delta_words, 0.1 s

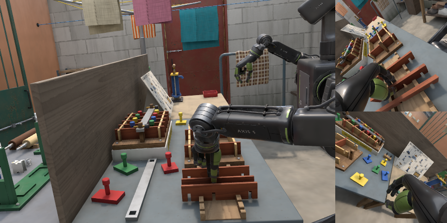R 388 222 1447, 0 100 0, -97 0 26, 15, tips 15 32 124, 24 62 126, 6 62 126, -10 40 66, -22 39 60. L 97 381 715, 0 100 -5, -7 -5 -100, 4, tips 15 -37 124, 24 -55 126, 6 -56 125, -10 -41 63, -21 -39 57. Base. Camera 436, -2 24 97, 100 9 0

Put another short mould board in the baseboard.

R right 0 tipaway 0 open 1t500500500i500500500r500500500l500500500 L up 7 close 4t501487496i498507498m500505497r500500498l501500498 B500500500
